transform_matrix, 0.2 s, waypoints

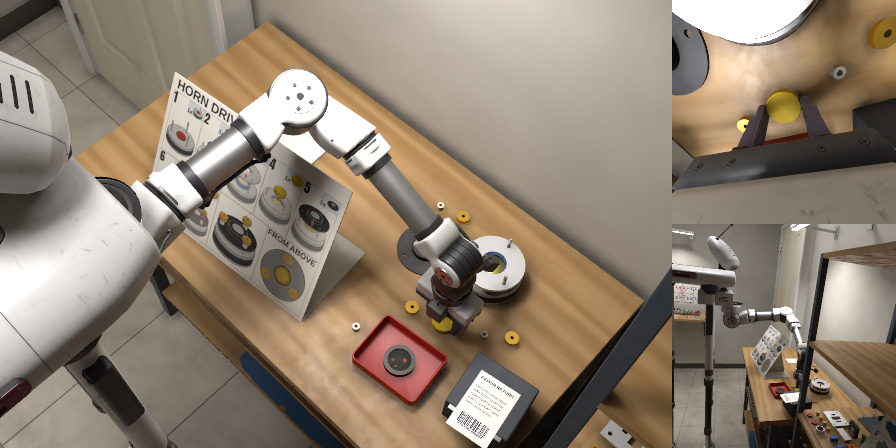R 639 -342 821, 1 1 -100, 3 -100 -1, 45. Base. Camera 62 -655 2195, 36 37 -85, 70 -72 -1
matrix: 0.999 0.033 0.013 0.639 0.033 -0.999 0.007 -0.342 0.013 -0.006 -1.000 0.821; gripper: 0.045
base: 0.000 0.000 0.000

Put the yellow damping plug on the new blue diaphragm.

matrix: 0.999 0.033 0.013 0.642 0.033 -0.999 0.006 -0.342 0.013 -0.006 -1.000 0.848; gripper: 0.040
